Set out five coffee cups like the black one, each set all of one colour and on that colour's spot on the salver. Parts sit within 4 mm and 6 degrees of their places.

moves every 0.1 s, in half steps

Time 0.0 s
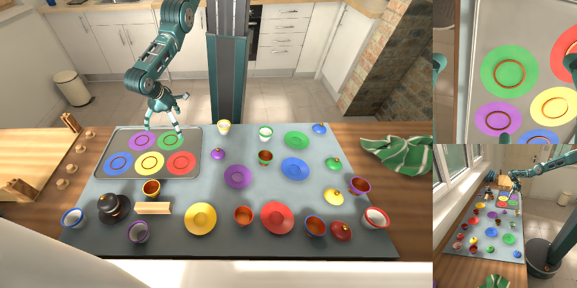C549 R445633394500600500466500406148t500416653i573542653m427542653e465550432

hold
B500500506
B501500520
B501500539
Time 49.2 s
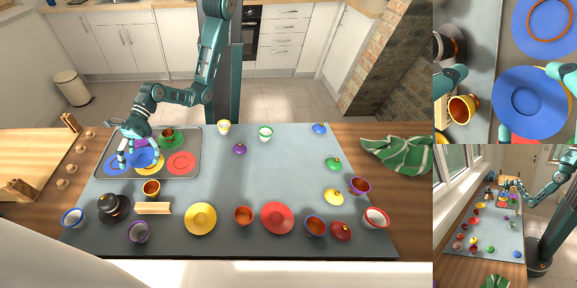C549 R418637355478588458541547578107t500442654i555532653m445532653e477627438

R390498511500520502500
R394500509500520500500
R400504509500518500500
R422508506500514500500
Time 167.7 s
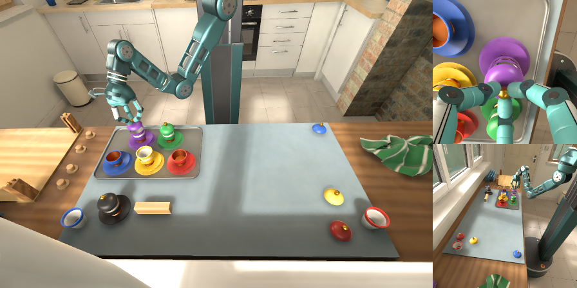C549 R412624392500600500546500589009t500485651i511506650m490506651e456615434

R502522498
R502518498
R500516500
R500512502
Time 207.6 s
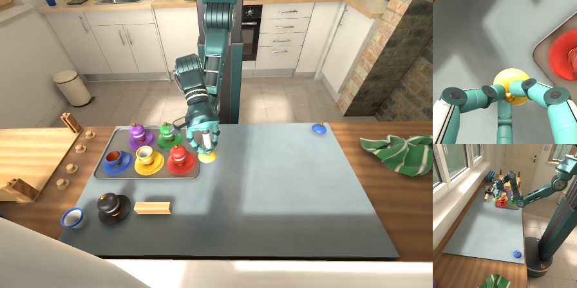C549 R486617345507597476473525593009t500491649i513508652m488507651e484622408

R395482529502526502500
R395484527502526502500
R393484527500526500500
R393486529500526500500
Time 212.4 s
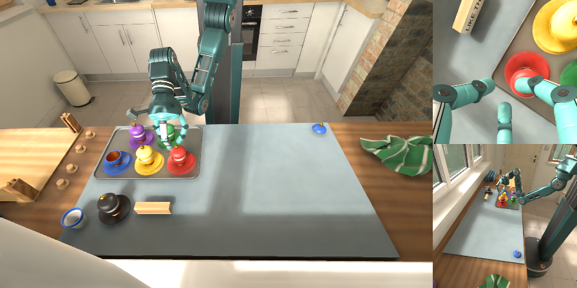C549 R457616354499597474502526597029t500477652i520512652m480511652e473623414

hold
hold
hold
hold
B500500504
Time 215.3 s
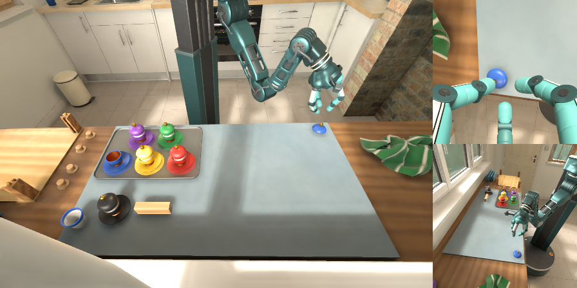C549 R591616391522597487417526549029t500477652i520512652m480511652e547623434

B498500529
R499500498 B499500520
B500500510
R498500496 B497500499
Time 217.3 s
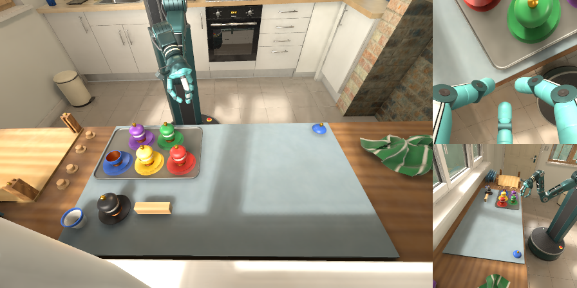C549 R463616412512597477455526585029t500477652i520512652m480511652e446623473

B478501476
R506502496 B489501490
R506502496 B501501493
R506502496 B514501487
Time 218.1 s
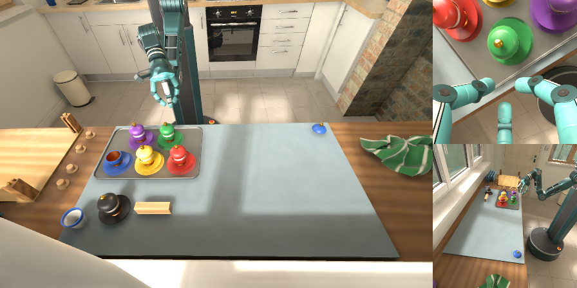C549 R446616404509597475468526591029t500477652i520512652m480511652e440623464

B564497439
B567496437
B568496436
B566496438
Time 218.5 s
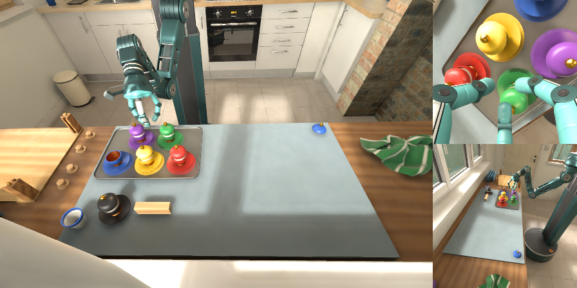C549 R430616378504597475484526595029t500477652i520512652m480511652e433623440

B561496444
B553497451
B544497460
B533498471
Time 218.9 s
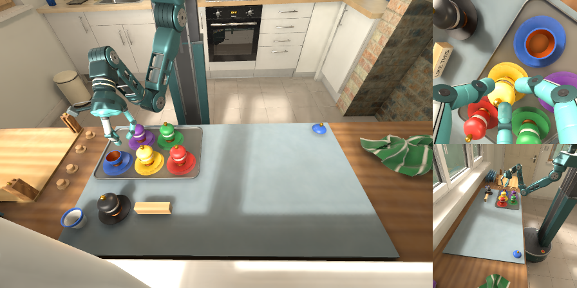C549 R412616360501597475498525597029t500477652i520512652m480511652e425623420

B520498483
R504496504
R504496504
hold
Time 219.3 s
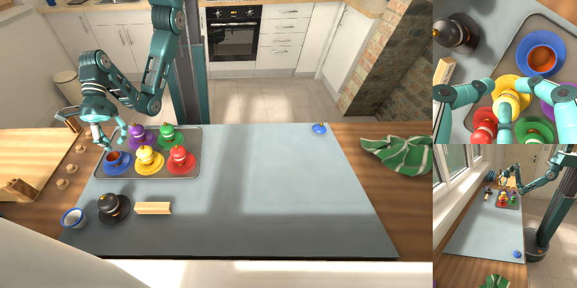C549 R408616356500597474501526597029t500477652i520512652m480511652e423623415

hold
hold
R490502478500502500500 B500500500
R481502460498504500500t500497500i502501500m497502500
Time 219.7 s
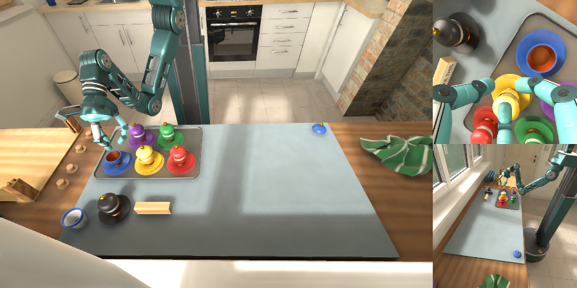C549 R408616355500597474501526597029t500477652i520512652m480511652e423622415

R471506441498506500500t500491500i507504500m492504500
R463512423496508500500t500497500i502501500m498501500
R456516411494512502500t500494500i506503500m495503500
R454518405492514502500t500498500i503502500m498501500
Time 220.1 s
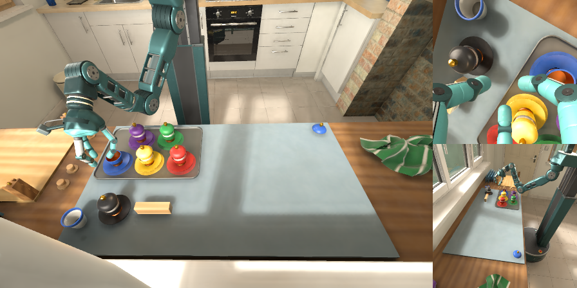C549 R401618340498596472506528596039t500472652i524514652m476514652e422618411

R454518405492516502500t500492500i508504500m493504500
R454520405492516502500t500488500i511506500m489506500
R456522405492514502500t500484500i514508500m485508500
R456526407492512502500t500487500i512507500m488507500
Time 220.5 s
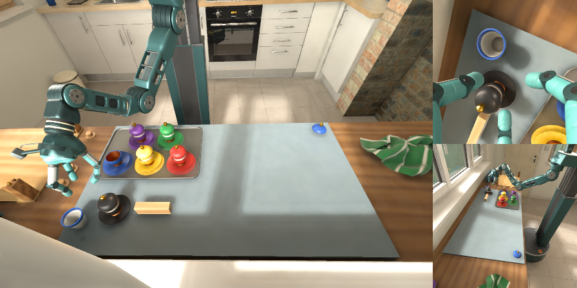C549 R392622320495595469516531594064t500459652i535520652m466520653e420610404

R456528411492512502500
R463532421494510502500
R473532442494506502500
R483532462496504502500
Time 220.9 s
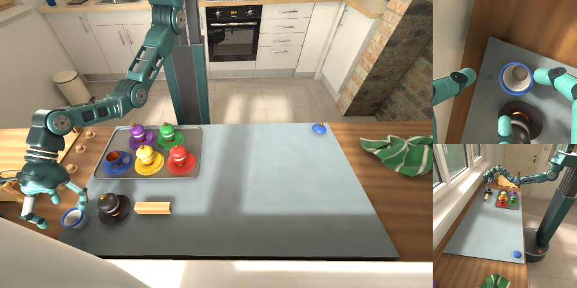C549 R384629304492594467522534591080t500452652i542524652m459524652e419598398

R492520482
hold
hold
hold
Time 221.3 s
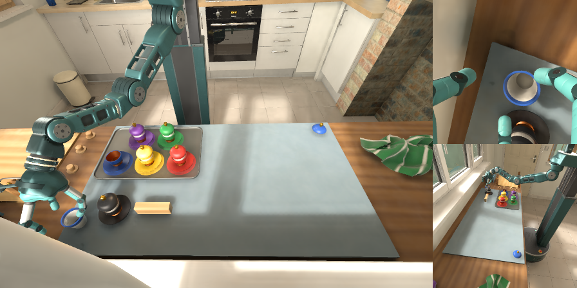C549 R383631302491594466523535591080t500452652i542524652m459524652e418596397

R498510498
R496520496
R494532496
R496534498
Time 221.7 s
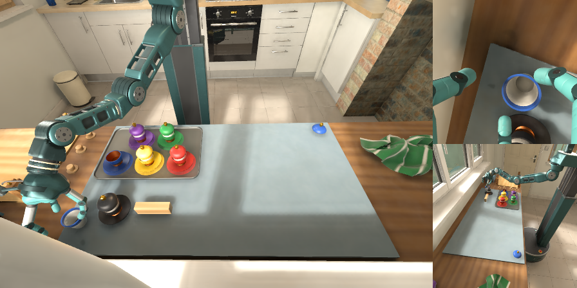C549 R383635301491593466522536591080t500452652i542524652m458524652e418596397

R498532500
R500524500t500502500i498499500m502499500
R500516500t500503500i496498500m504498500
R502508500t500502500i498499500m502499500
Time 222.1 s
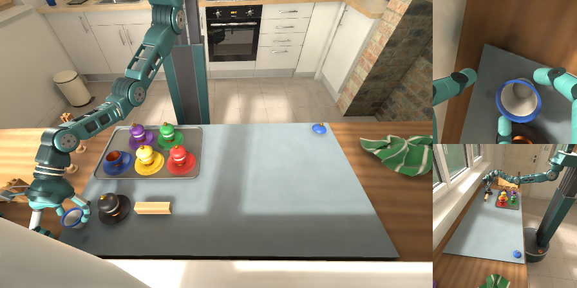C549 R382640301491593466522536591077t500453652i541524652m460523652e418596397

Rt500503500i496498500m504498500
R500500500t500501500i500500501m499500500
Rt500503500i498499500m502499500
R500500500i498499500m502499500
Rt500505499i493496499m507496499
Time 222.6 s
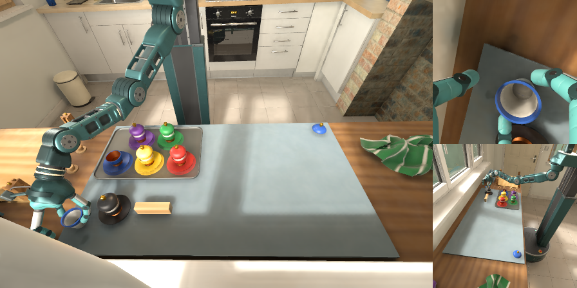C549 R382640301491593466522536591071t500456652i538522653m462522653e418597397

Rt500501500i499500500m501500500
Rt500505499i495497499m505497499
Rt500500501i501500500m499500500
Rt500502500i498499500m502499500
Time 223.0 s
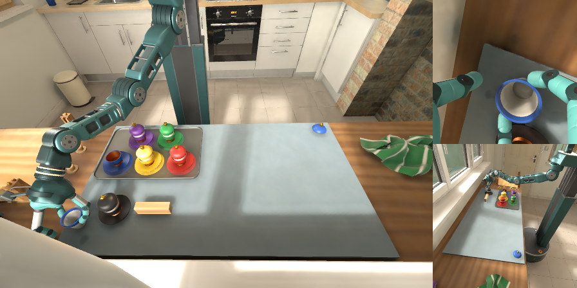C549 R383640301491593466522536591064t500460652i535520652m465520652e418597397

R500502500
Rt500504499i494496499m506496499
R500502500t500508498i489494497m511494497
R500502500t500509498i487493497m513493497
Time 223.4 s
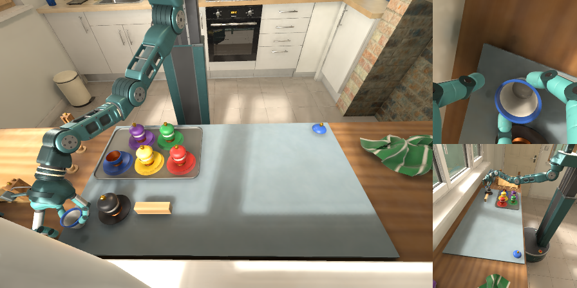C549 R383641301491593466522536591058t500465651i533519652m467519652e418597397

R500502500i488493497m512493497
hold
Rt500495502i499499500m501499500
Ri499499501m501499501
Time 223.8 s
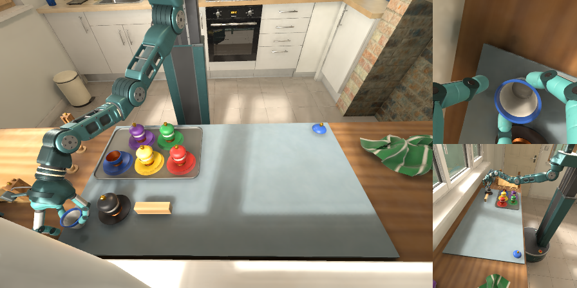C549 R382641301491593465522536591055t500469650i533519652m467519652e418597397

R500498500i498499501
R502482506
R502464514i496498500m503498500
R509452536498496500500t500499500m504498499
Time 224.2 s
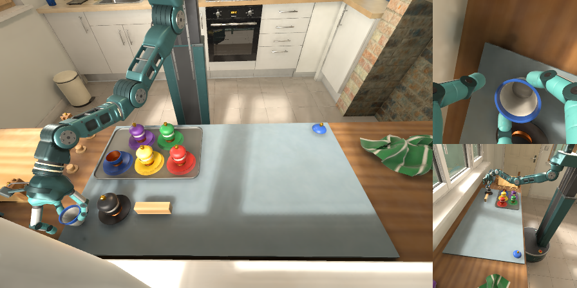C549 R383636303491593465522536591060t500464652i534520653m466520653e418598398

R515452562500492500500i496498499
R522458586500488500500i496497499m505497499
R522464598500484500500i495497498m505497499
R524472606502482498500
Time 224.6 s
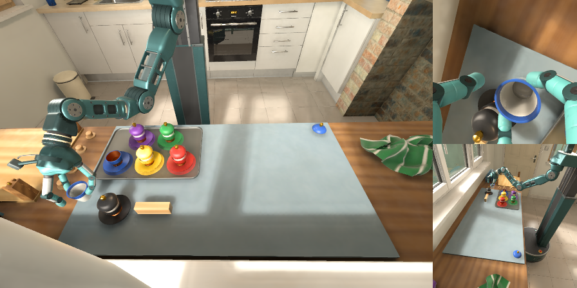C549 R387628320494593464514537592060t500463652i533519653m466520653e419612407

R524476608502480498500i495497498m506497498
R526478610502480498500
R526482610502480500500i494497498m506496498
R526486606502482500500
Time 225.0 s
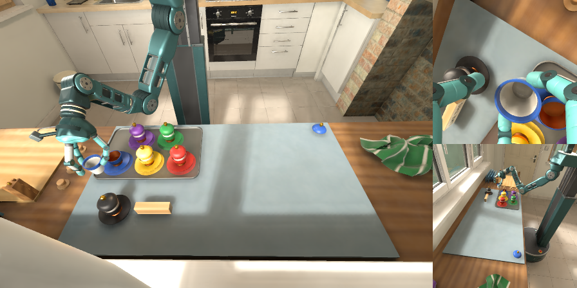C549 R392624343499593464501537593059t500463652i533519652m467519653e418623418

R524492600502484498500
R519500580502490498500i493496498m507496498
R513510556502494498500i493496499
R509510530
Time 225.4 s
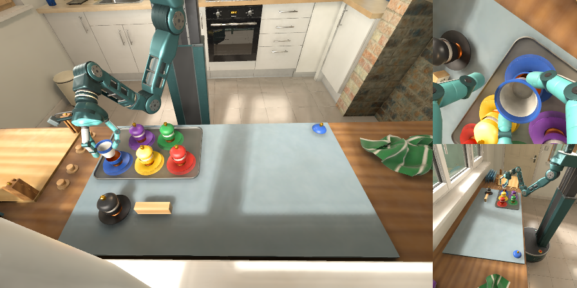C549 R396624358502593464496536593059t500463652i533519652m467519652e418629427

R502506512m508496499
R500500502i492495498
hold
hold
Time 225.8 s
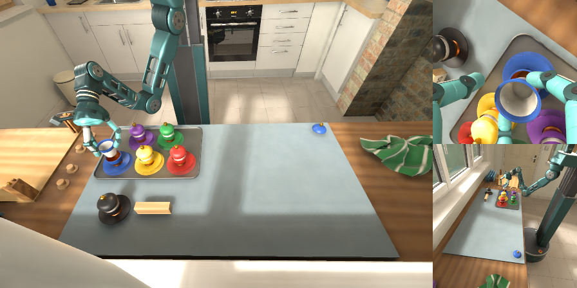C549 R396625358502593464496536593059t500463652i533519653m467519653e418629428

R500512500i491495498m508495498
R500526498
R500538498
R500538500i491495498m509495497
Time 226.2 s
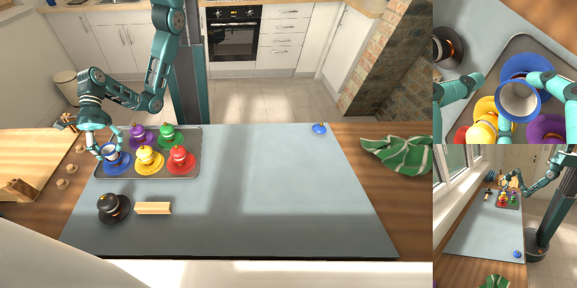C549 R396630358502593465496536593059t500463652i533519653m467519653e420631430

R500534500i490494498
R500526500m510495497
R500516500
R502510500t500497500i493496498m507496498
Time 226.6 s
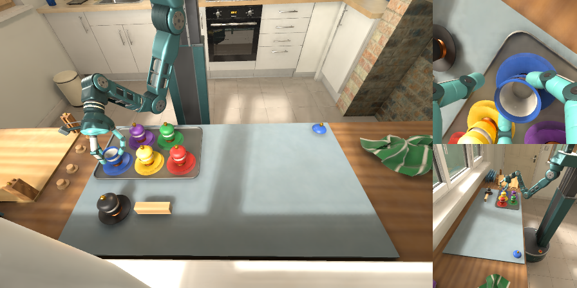C549 R396635358502593464496536593059t500463652i533519653m467519653e422634432

Rt500491500i499499498m501499498
R500500500i500500498m499500498
Ri501501498m499501498
Ri502501499m498501499
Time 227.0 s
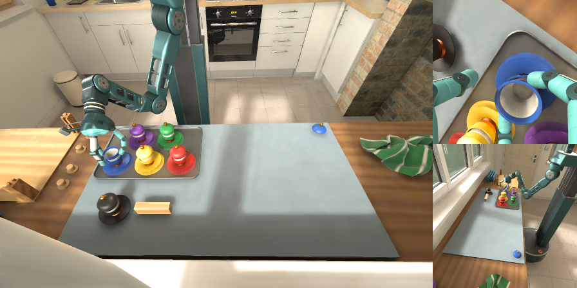C549 R396635358502593464496536593067t500455652i535520651m465520651e422634433

Ri502501500m497501500
Ri503502501m497502501
Ri504502501m496502501
Rm497502501
Rm498501501
hold
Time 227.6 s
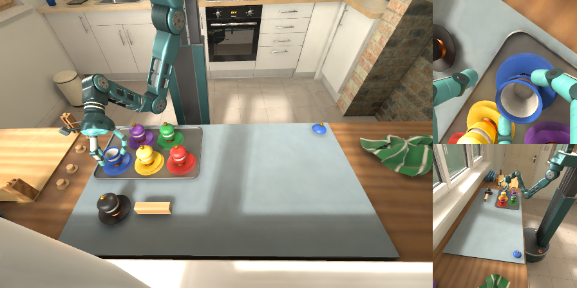C549 R396635358502593464496536593074t500454652i539522652m460523652e422634433

hold
R500478500
R504454502
R518436504500496500500
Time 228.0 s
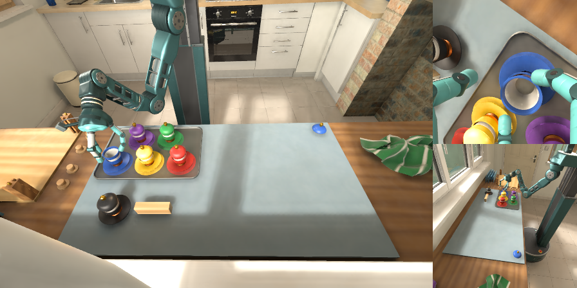C549 R396629358502593464496536593074t500454652i539523652m460523652e421632431

R540434507500492500500t500502500i499499500m502499500
R568446513502486500500t500503500i496498500m505497500
R592462516502480500500t500502500i499499500m502499500
R606480518502476500500t500502500i498499500m502499500
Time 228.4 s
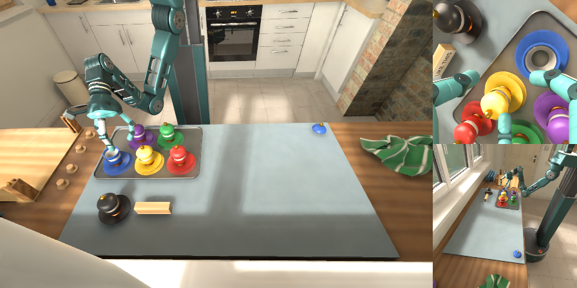C549 R411619361505594465485535592069t500457652i537521652m463521653e421629425

R610492520502474500500t500506499i494496499m506496498
R610502520502474500500t500504500i497498500m503498500
R608506520502472500500i497498500m504498500
R608506520502470500500i500500501m500500501
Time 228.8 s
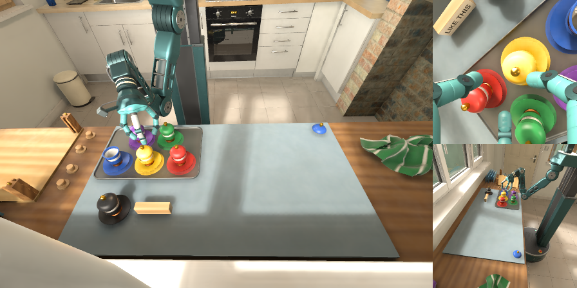C549 R434620366511594468467534588061t500461652i533519652m467519652e430632424

R610506520502470498500t500504501i497498501m504498501
R610506518502468498500t500504500
R608506520502468500500t500505500i496498500m504497500
R608506520502468500500t500505500i495497500m504498500
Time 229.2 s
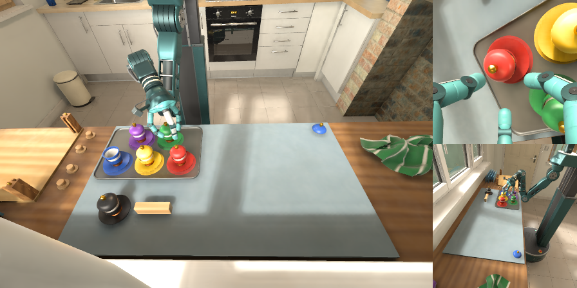C549 R457621371518594472448533579053t500465652i530518653m471517653e440634424

R608506520502468500500t500504499i495497498m505497498
R608506518502466500500t500502500i498499500m502499500
R610506518502466500500t500505500i496498500m505497500
R610506520502466500500m503498501
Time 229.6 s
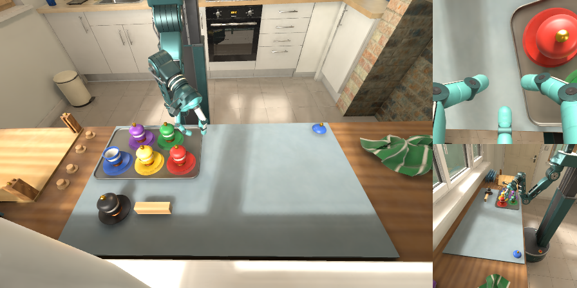C549 R477622374522595477433532567045t500469652i527516652m474515652e451634424

R608506520502468502500t500504500i496498500m504498500
R608506520502468502500i499499500m501500500
R610506518502468500500t500504499i496497499m505497498
R610506518502470500500t500502500i499499500m501499500
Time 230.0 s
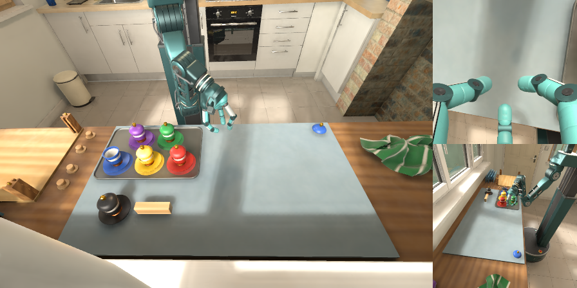C549 R502624380525596485417529548035t500474652i523513652m478513652e463633424

R610506520500472500500i497498499m503498499
R610504520500472500500t500505499i493496498m507496498
R608506520500474500500t500501500i499500500m501499500
R608506520500474500500i501501501m498501501
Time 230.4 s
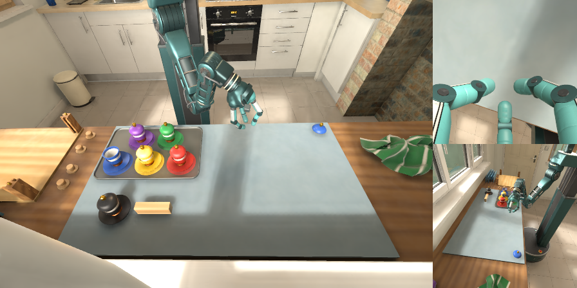C549 R522625384526596490410528534026t500477652i519511651m483510651e474631425

R610506520500476500500t500498501
R610506520500478502500
R610506520500478502500
R610504520500480500500
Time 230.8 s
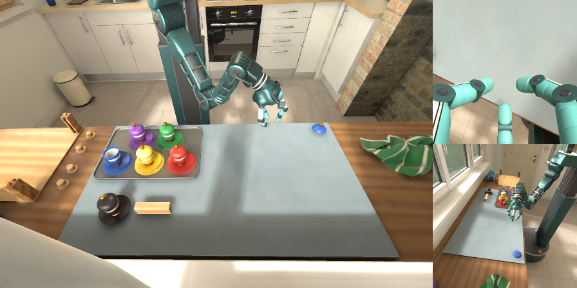C549 R548626389526597496405526516033t500475652i522512652m479512652e486626426

R608504518500482500500
R608506518500482500500
R608506520500482500500
R610506520500484500500
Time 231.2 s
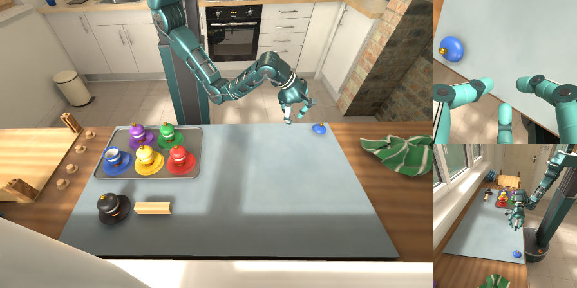C549 R570628394525597499403525504033t500475653i522513652m479512652e498619427

R610506520500486500500
R608506518500486500500
R608508518500488498500
R604512516498488498500
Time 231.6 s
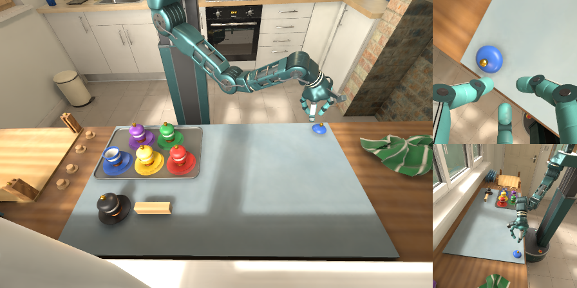C549 R593629398524597502403524495033t500475653i522513652m479512652e510607428

R594518514498490498500
R572522511500494498500
R548524505500496498500
R522516500
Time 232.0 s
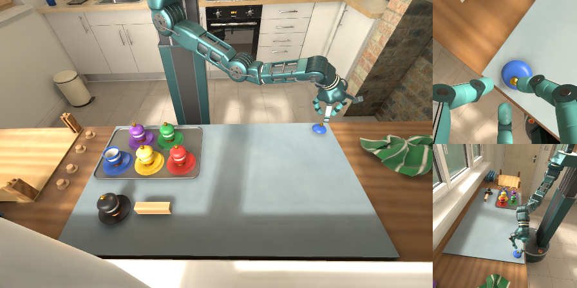C549 R606634401523597503403524489033t500475653i522513652m479512652e519594429

R506506498
hold
hold
R500510498
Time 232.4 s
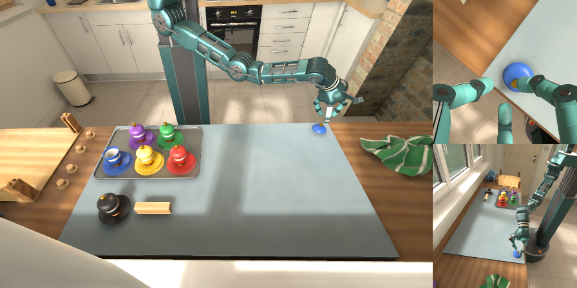C549 R607634401524597503404524489033t500475653i522513652m479512652e519594430

R500522496
R500532496
R500536496
R498534498
